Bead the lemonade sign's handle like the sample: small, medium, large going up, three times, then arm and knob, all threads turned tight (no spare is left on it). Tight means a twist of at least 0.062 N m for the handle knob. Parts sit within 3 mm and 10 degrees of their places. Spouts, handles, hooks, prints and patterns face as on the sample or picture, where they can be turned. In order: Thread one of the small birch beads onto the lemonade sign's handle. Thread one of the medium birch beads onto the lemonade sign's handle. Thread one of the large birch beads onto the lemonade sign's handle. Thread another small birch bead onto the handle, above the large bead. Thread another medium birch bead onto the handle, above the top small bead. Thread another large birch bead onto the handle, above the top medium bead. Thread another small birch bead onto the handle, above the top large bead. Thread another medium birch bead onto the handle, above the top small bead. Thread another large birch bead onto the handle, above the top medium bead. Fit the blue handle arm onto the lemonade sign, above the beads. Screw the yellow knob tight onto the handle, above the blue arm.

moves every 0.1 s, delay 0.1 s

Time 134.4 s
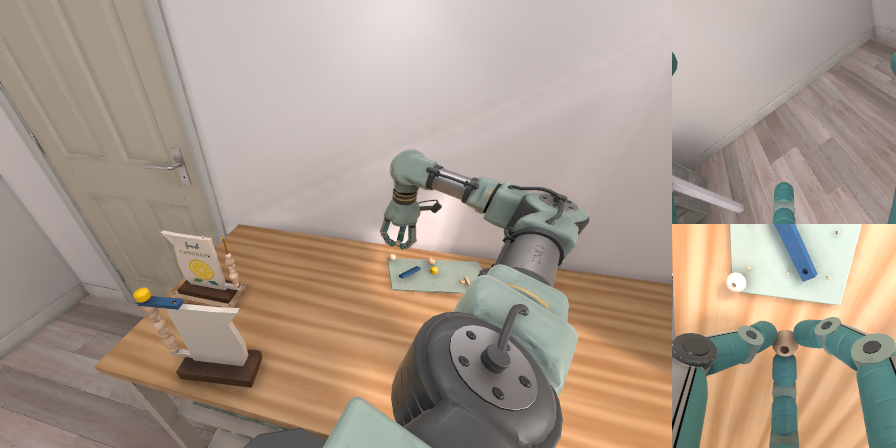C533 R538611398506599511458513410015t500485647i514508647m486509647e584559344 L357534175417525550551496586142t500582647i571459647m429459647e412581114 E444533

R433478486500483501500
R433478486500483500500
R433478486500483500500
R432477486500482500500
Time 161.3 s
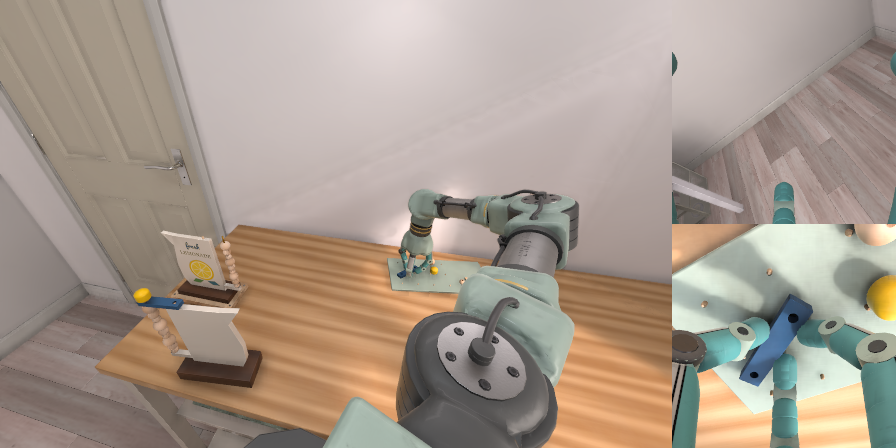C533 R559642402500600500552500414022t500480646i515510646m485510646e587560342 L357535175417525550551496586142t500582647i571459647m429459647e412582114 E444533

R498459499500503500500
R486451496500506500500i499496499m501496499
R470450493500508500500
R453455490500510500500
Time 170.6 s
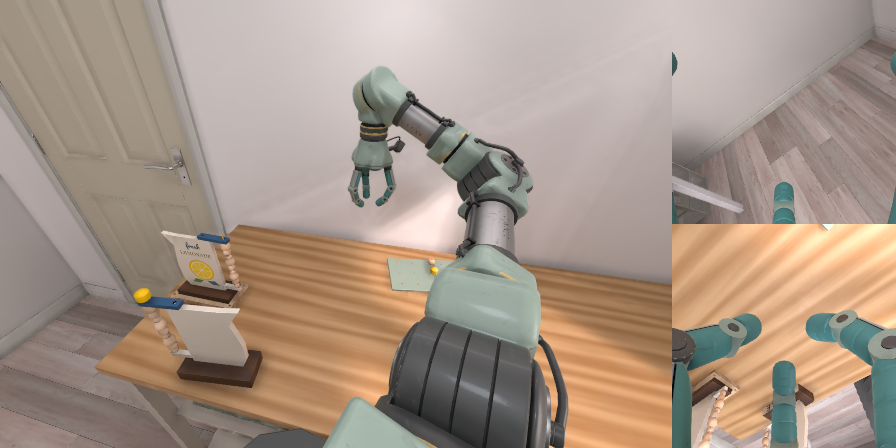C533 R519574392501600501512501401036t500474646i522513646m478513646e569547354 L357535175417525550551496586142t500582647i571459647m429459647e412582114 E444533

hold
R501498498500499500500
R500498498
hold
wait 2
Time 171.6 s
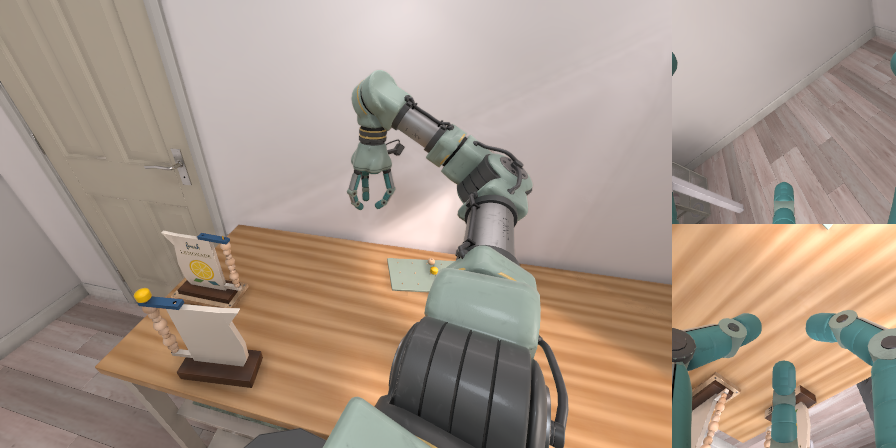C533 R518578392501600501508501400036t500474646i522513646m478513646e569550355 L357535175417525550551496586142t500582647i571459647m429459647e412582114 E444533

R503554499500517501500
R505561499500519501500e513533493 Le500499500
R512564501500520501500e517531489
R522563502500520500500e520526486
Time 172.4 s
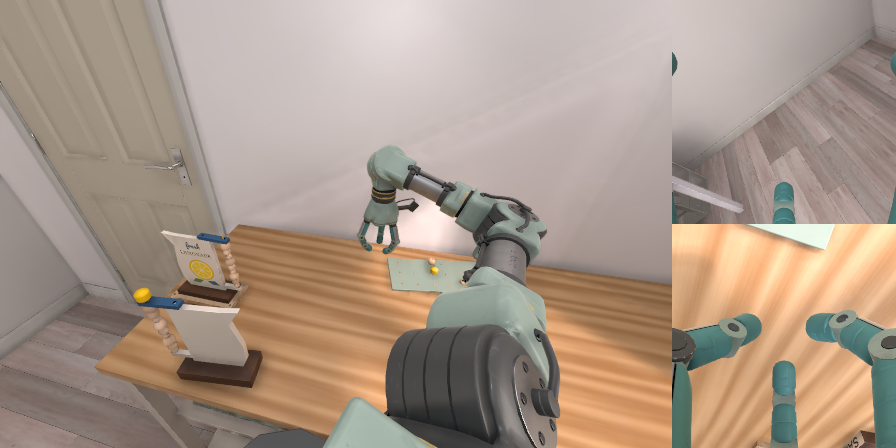C533 R530613394501600501468501405036t500474646i522513646m478513646e579568348 L357535175417525550551496586142t500582647i571459647m429459647e412582114 E444533

R563524509500520500500e519527477
R564522509500520500500e516525478
R564521509500520500500e513523480
R564521508500520500500e510522482
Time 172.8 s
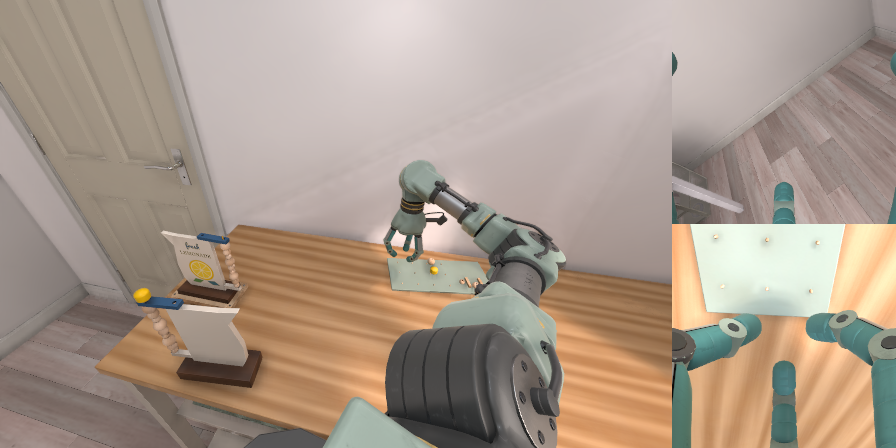C533 R551622398500600500447500415036t500474646i522513646m478513646e586578340 L357535175417525550551496586142t500582647i571459647m429459647e412582114 E444533

R563520508500520499500e506519486
R558519507500518499500e503516490
R546518506500514499500
R532517504500508500500
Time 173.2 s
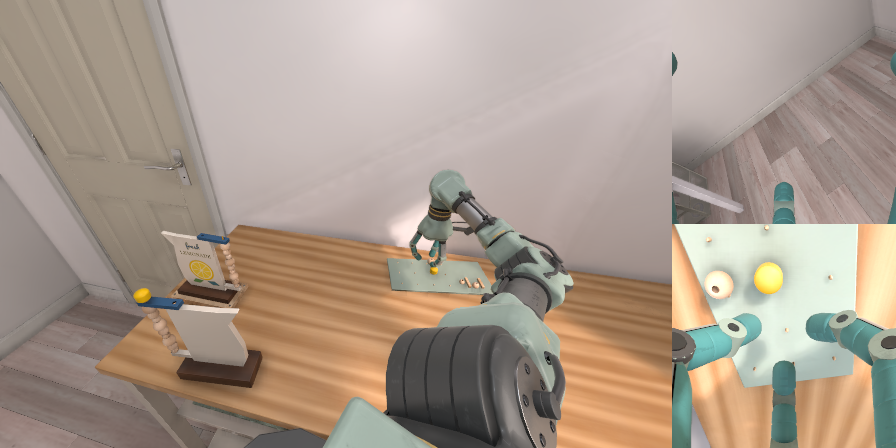C533 R573630401500600500428500431036t500474646i522513646m478513646e588586334 L357535175417525550551496586142t500582647i571459647m429459647e412582114 E444533

R518513502501504500500
R508509500
hold
R501501499
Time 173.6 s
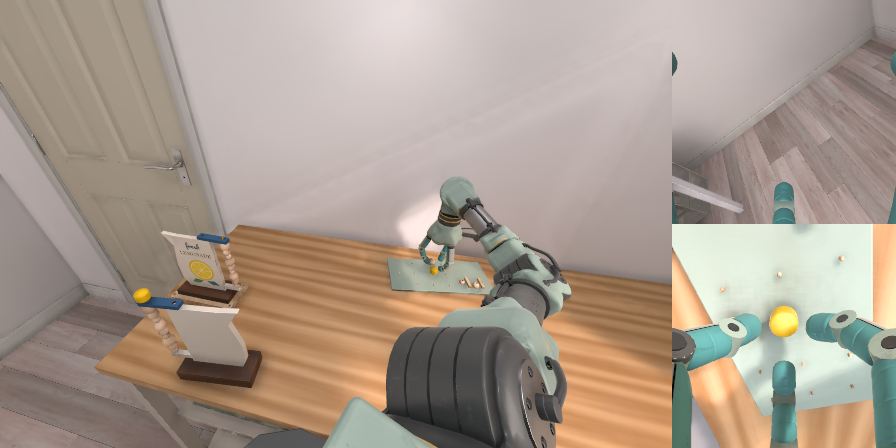C533 R577634402500600500426500433036t500474646i522513646m478513646e588588334 L357535175417525550551496586142t500582647i571459647m429459647e412582114 E444533

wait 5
R499498500
hold
hold
R500499499
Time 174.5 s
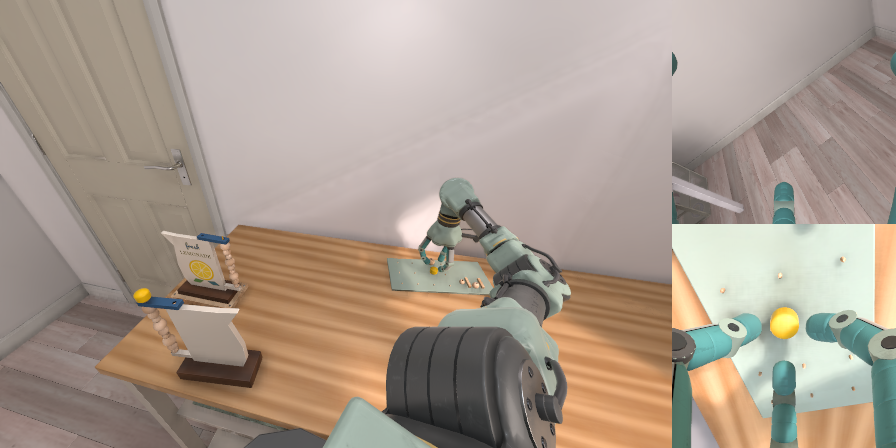C533 R577634402500600501426500433036t500474646i522513646m478513646e588588334 L357535175417525550551496586142t500582647i571459647m429459647e412582114 E444533

hold
hold
R500504499
R500509499499500500500
R500513499
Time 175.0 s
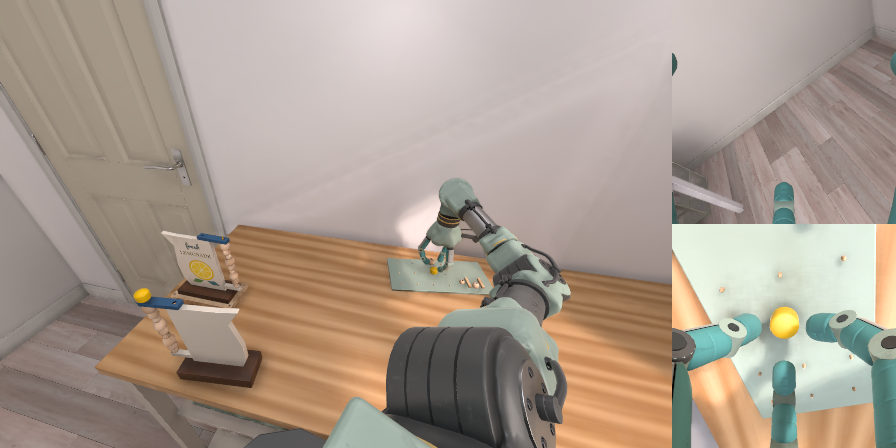C533 R577635402500600501426500433036t500474646i522513646m478513646e588588333 L357535175417525550551496586142t500582647i571459647m429459647e412582114 E444533

R501514499e495510500
R501514499
R500512499
R500508499
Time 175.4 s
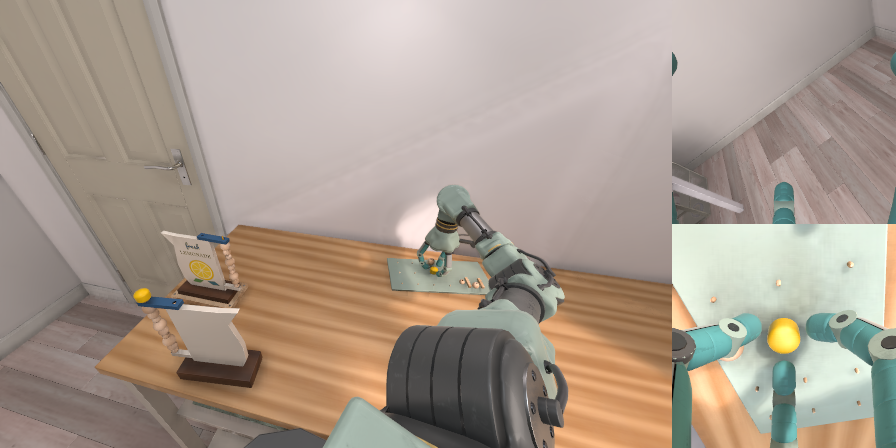C533 R577640402500600500426500433036t500474646i522513646m478513646e587591333 L357535175417525550551496586142t500582647i571459647m429459647e412582114 E444533

hold
hold
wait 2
Rt500505500i496498500m504498500
hold
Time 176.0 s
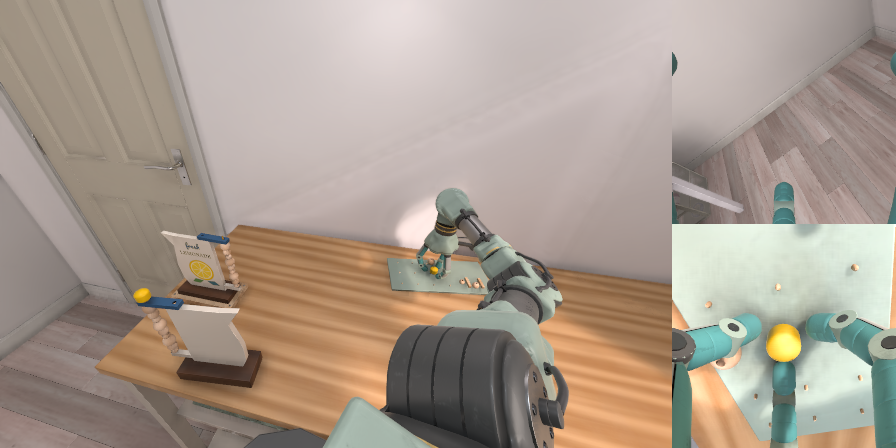C533 R577642402500600500426500433035t500475646i522512646m478513646e586592333 L357535175417525550551496586142t500582647i571459647m429459647e412582114 E444533

Rm504498500
Rt500505500i496498500m504498500
Ri496498500m504498500
Rt500504500m504497500
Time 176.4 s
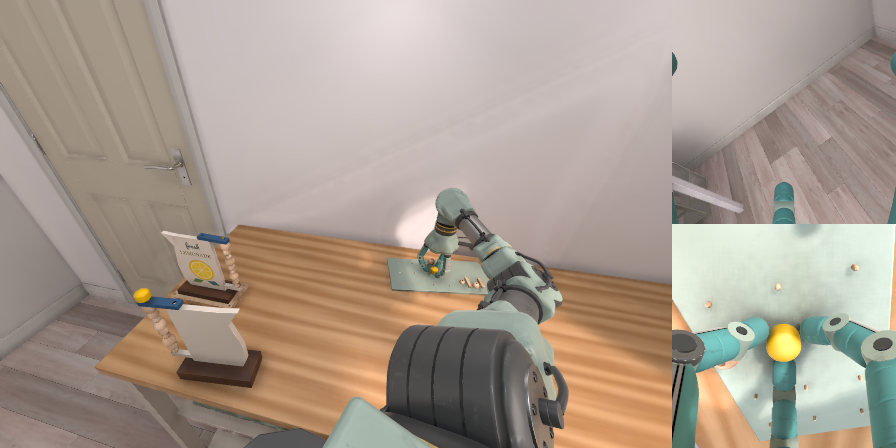C533 R577642402500600500426500433023t500481647i517510646m483510646e586592333 L357535175417525550551496586142t500582647i571459647m429459647e412582114 E444533

Rt500499500i496498500m504497500
Rt500501500i499500500m501499500
Rt500505498i495497498m505498498
Rt500509496i492495495m508496495
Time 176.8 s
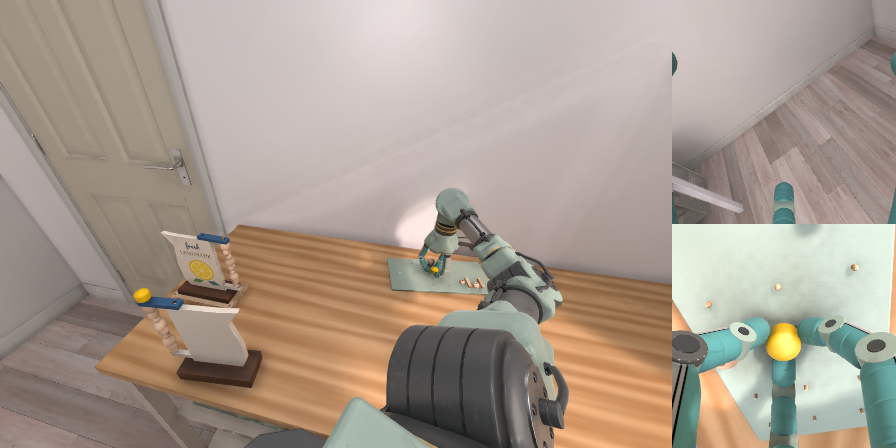C533 R577642402500600500426500433021t500481647i516510647m485509647e586592333 L357535175417525550551496586142t500582647i571459647m429459647e412582114 E444533

Rt500510496i489493494m511494494
hold
R501495499m509494495
R501489499
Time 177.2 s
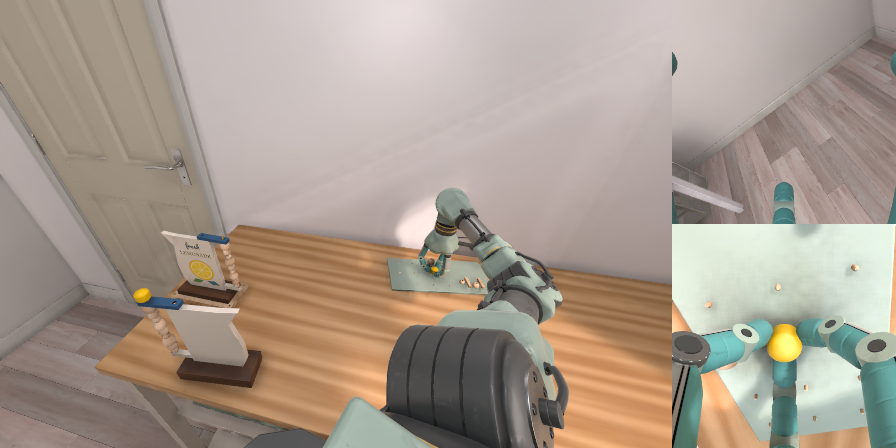C533 R577642402500600500426500433019t500482646i516509646m486509646e586592333 L357535175417525550551496586142t500582647i571459647m429459647e412582114 E444533

R499479499500498500500
R497470499500494500500
R487467497500488500500e504484504
R474468495500482500500e501487505
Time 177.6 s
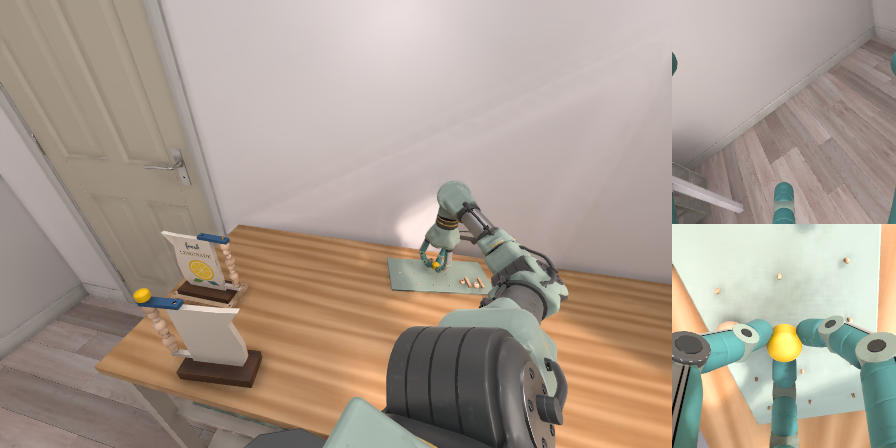C533 R576634402500600500430500429019t500482646i516509646m486509646e588588334 L357535175417525550551496586142t500582647i571459647m429459647e412582114 E444533

R461472493500478500500
R453475492500476500500
R450478490500475500500
R449479490500475500500
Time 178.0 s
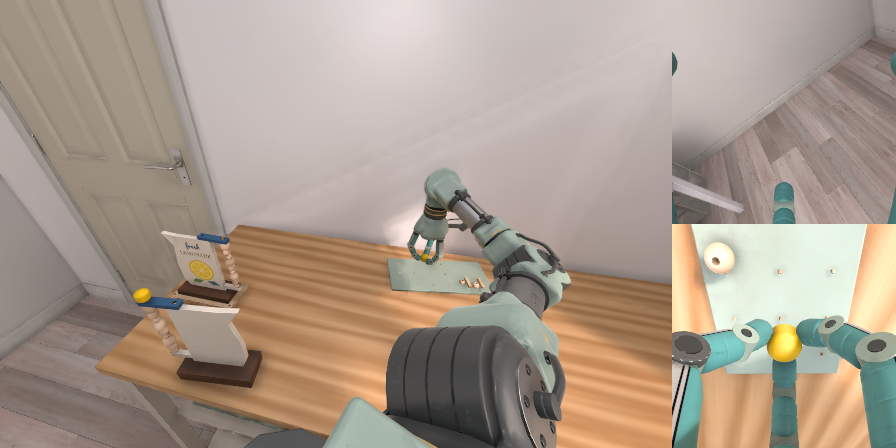C533 R562626399500600500450500413019t500482646i516509646m486509646e588583336 L357535175417525550551496586142t500582647i571459647m429459647e412582114 E444533

R450480490500475500500e491486514
R450480490499475501500e488484517
R450479491499475501500e486483518
R450479491500475501500e486476519
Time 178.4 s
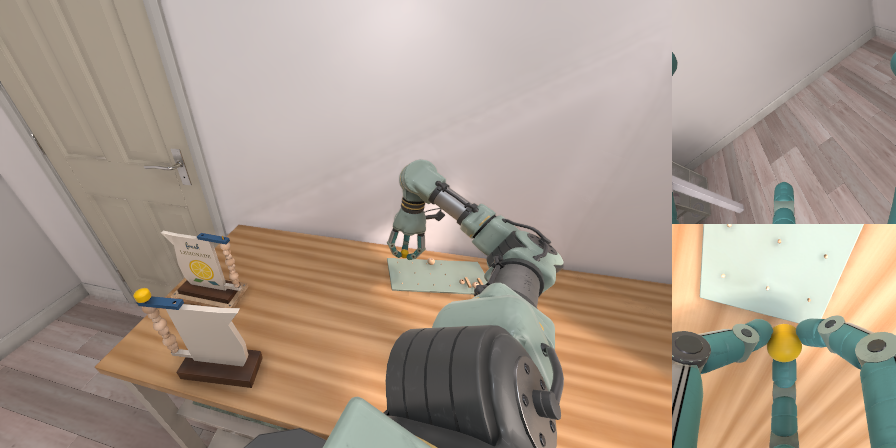C533 R545619396501600500477500403019t500482646i516509646m486509646e584577342 L357535175417525550551496586142t500582647i571459647m429459647e412582114 E444533

R449479491500475500500e485472519
R450480490500475500500e483468520
R450480490500475500500e480467520
R449480490500475501500
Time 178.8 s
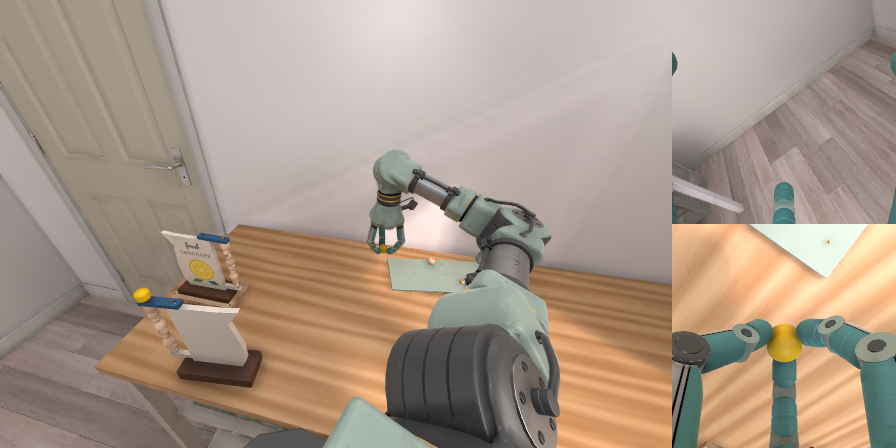C533 R528613394501600500506500400019t500482646i516509646m486509646e579567348 L357534175417525550551496586142t500582647i571459647m429459647e412581114 E444533

R449479491500475501500
R450480491500475501500
R450480491499475500500
R450479490499475500500i491493495
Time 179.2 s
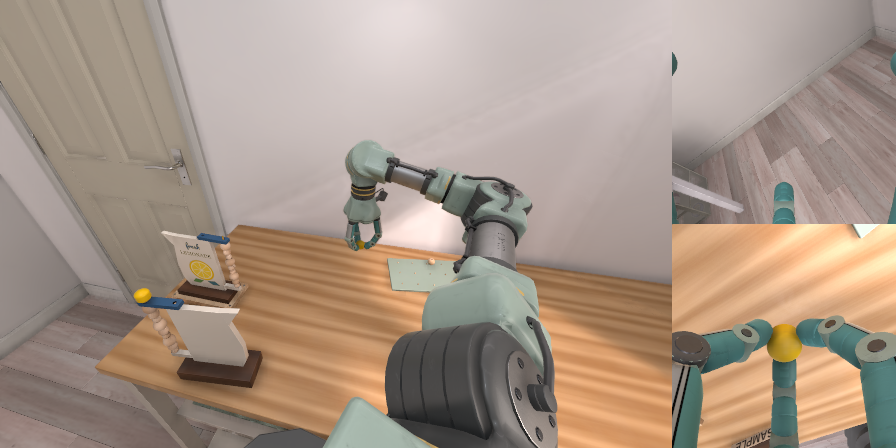C533 R511607391501600500535500406019t500482646i516509646m486509646e570557354 L357535175417525550551496586142t500582647i571459647m429459647e412582114 E444533

R449479490500475500500
R450479490500476501500
R450479491500476501500
R450479491500475501500
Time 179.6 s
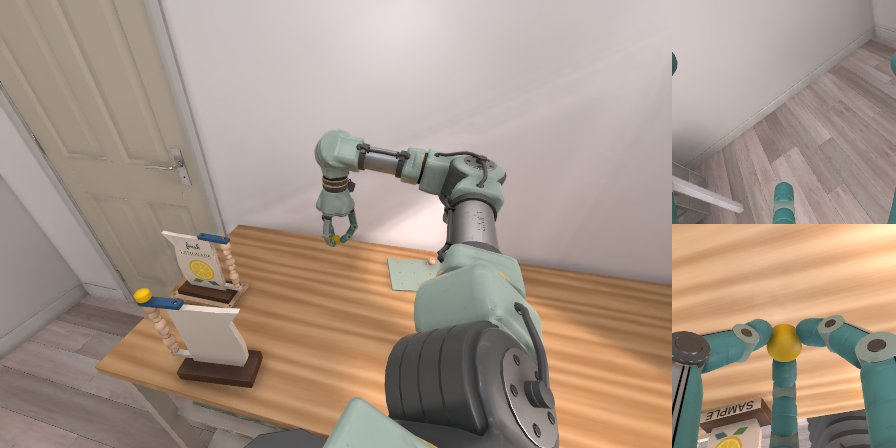C533 R496601388501600500557500418019t500482646i516509646m486509646e561549358 L357535175417525550551496586142t500582647i571459647m429459647e412582114 E444533

R450480491500475500500
R449480491500475500500
R449480491500475500500
R450479491500475501500
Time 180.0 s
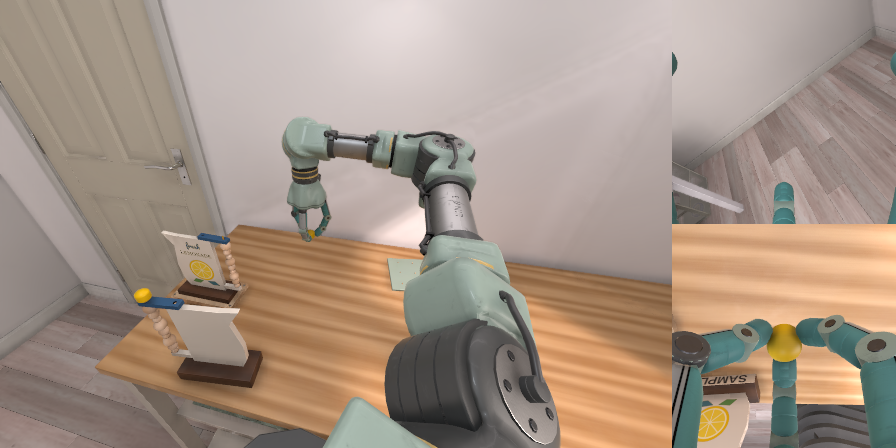C533 R477594385501600500580499440019t500482646i516509646m486509646e543539362 L357535175417525550551496586142t500582647i571459647m429459647e412582114 E444533

R450480490500475501500
R450479490500475501500
R450480490500475500500
R450480491500475500500
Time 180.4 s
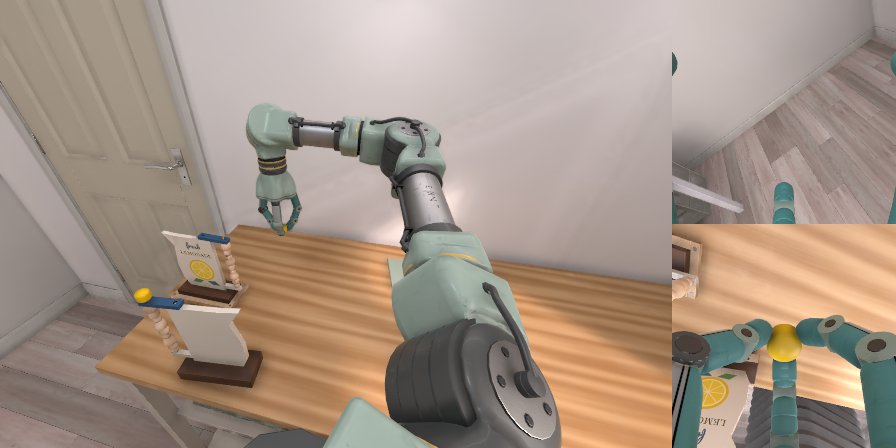C533 R462588382500600500593500462019t500482646i516509646m486509646e532535363 L358535175417525550551496586142t500582647i571459647m429459647e413582114 E444533

R450480491500475500500
R449481491500475501500
R450483491500476501500
R451487491500476501500
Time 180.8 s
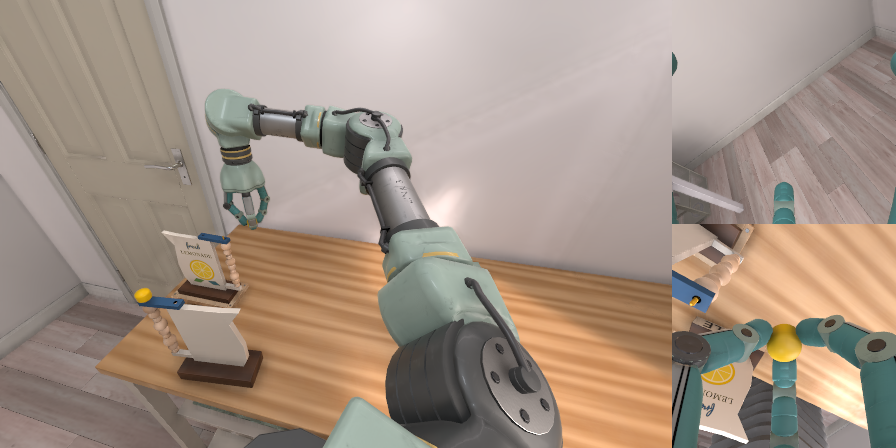C533 R445582380501600500600499490019t500482646i516509646m486509646e515531361 L358535175417525550551496586142t500582647i571459647m429459647e413582114 E444533

R456492492500479500500
R465500493500484500500e459513492
R477505496500490500500e472516495
R489508498e485517499
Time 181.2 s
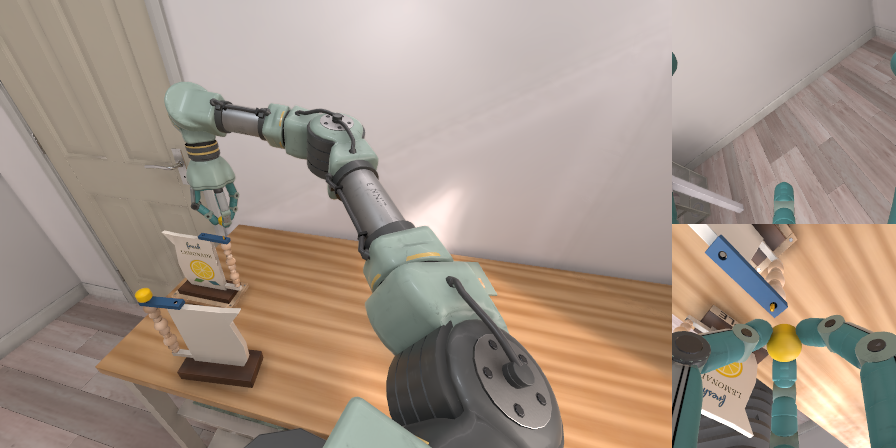C533 R430581377501600500599499514019t500482646i516509646m486509646e497533358 L358535175417525550551496586142t500582647i571459647m429459647e413582114 E444533

Re493511500
R501502500m508494496
hold
hold
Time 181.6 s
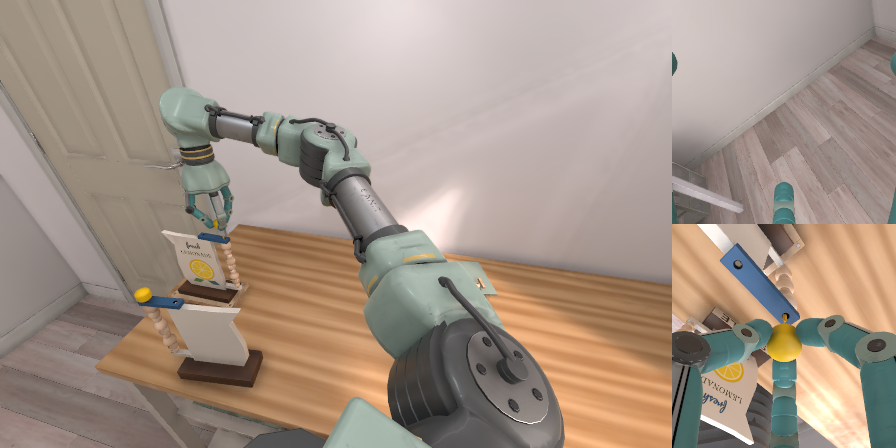C533 R429582377501600500599499516019t500482646i516509646m486509646e495536358 L358535175417525550551496586142t500582647i571459647m429459647e413582113 E444533

hold
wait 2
R502500500
hold
hold
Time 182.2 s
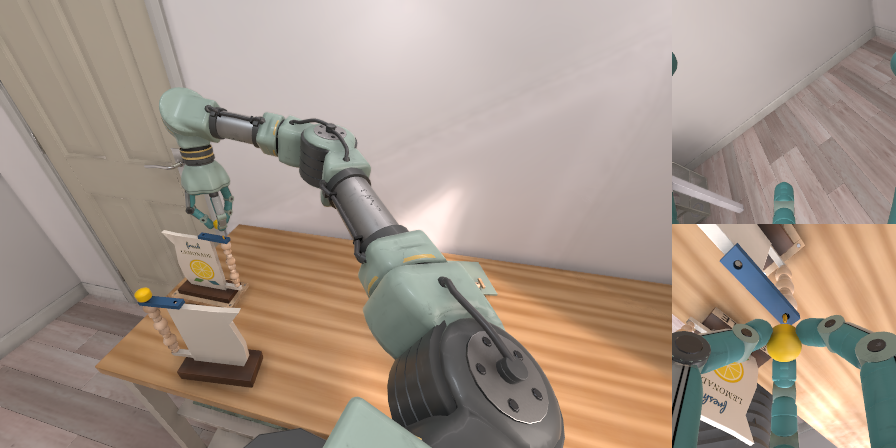C533 R429582377501600500599499516019t500482646i516509646m486509646e496536358 L358535175417525550551496586142t500582647i571459647m429459647e413582114 E444533

R503504500
R503508500
R503511500
R503510500
